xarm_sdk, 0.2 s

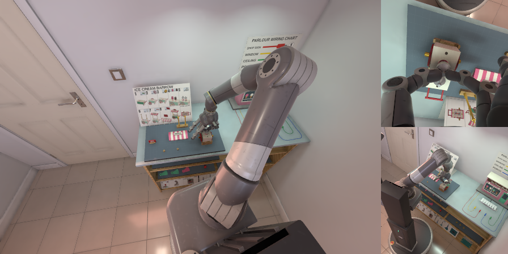R 500 -180 128, 0 3 -100, 3 100 3, 5, tips 0 -17 158, 30 110 168, 0 11 160, -30 110 168. Base. Head -21 52. Camera 10 129 882, 58 -23 -78, -36 -93 0
arm.set_servo_cartesian([500.2, -180.0, 127.7, 178.5, 0.1, 178.3])
arm.set_gripper_position(26)
arm.move_thumb(0.0, -16.6, 157.6)
arm.move_index(30.3, 110.1, 167.6)
arm.move_middle(0.0, 11.3, 160.2)
arm.move_ring(-30.3, 110.1, 167.6)
base.move(0.0, 0.0, 0.0)
head.move(-21.3, 51.7)

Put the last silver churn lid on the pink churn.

arm.set_servo_cartesian([500.2, -180.0, 126.6, 178.5, 0.1, 178.3])
arm.set_gripper_position(0)
arm.move_thumb(0.0, -14.7, 156.8)
arm.move_index(30.3, 110.2, 167.5)
arm.move_middle(0.0, 8.4, 159.0)
arm.move_ring(-30.3, 110.2, 167.5)
head.move(-21.2, 51.7)
